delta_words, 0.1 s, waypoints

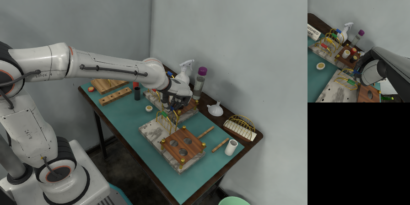R 112 647 660, 3 100 2, 78 -4 62, 10, tips 22 50 177, 34 81 178, 9 81 178, -14 61 80, -31 59 72. Base. Camera 808, 3 69 73, 100 -5 0

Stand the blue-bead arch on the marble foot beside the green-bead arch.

R right 1 up 1 away 1 ccw 1 open 3t500498500i500502500m500502500r500500500l501499500 B500501500
